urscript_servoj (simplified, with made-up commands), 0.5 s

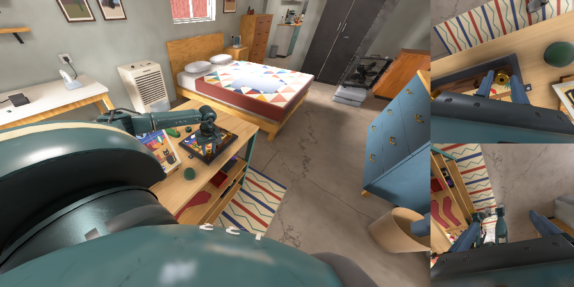R joints 113 58 -94 123 -71 96 -114, 356 -216 319, 0 0 -100, 0 -100 0, 110. L joints 45 62 -57 92 -110 82 -96, 446 384 54, 0 -1 -100, -85 52 0, 36. Torso joints 422. Base. Head 39 44. Camera 93 52 574, 56 46 -69, 64 -77 0
right: servoj([1.9723, 1.0072, -1.6357, 2.1497, -1.2400, 1.6827, -1.9871])
right: rq_move(0)
left: servoj([0.7805, 1.0817, -1.0002, 1.6007, -1.9119, 1.4312, -1.6777])
left: rq_move(171)
set_torso([0.422])
set_base([0.000, 0.000, 0.0000])
set_head([0.6892, 0.7663])

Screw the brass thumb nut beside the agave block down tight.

left: servoj([0.7178, 1.0574, -0.9057, 1.5985, -1.9473, 1.4729, -0.4892])
set_base([0.000, 0.000, 0.0001])
